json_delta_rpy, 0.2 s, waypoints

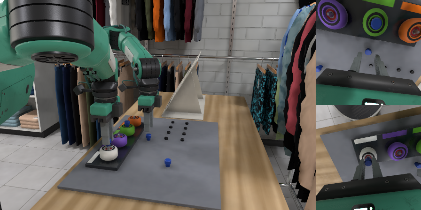R 426 -115 87, 0 0 -100, 30 95 0, 19. L 558 33 64, 0 0 -100, 30 95 0, 34. Base. Camera 503 -834 421, 10 95 -30, 100 -10 1

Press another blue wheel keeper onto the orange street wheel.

{"right": {"position": {"x": 0.8, "y": -0.3, "z": -11.1}, "rotation": {"roll": 0.1, "pitch": -0.1, "yaw": 0.0}, "grip": 0.00}, "left": {"position": {"x": 0.0, "y": 0.1, "z": 0.0}}}
